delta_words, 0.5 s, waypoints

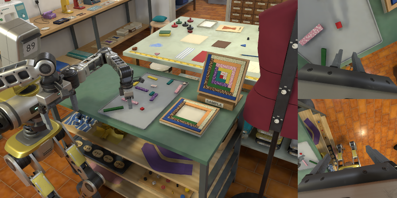R -351 558 747, 0 100 0, -56 0 -83, 110. L -173 841 1196, 0 100 0, 19 0 -98, 29. Base. Camera 927, -4 56 83, 100 8 0

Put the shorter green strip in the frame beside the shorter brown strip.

R right 0 L right 0 B380500502
